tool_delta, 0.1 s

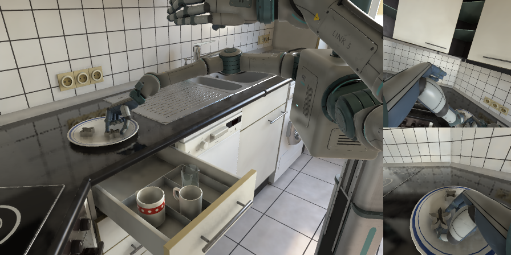R -281 422 853, -10 77 -63, -99 0 16, 21, tips 15 17 122, 15 73 123, 7 33 78, -8 29 70, -17 30 61. L 10 29 604, -57 42 70, 82 37 44, 93, tips 15 10 122, 21 -103 119, 4 -105 123, -13 -106 119, -28 -102 98. Camera 599, 0 43 90, 100 0 0

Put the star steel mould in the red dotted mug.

R507500493500500500485t501512498i501489499m500499496r500499496l501500498 L500500500
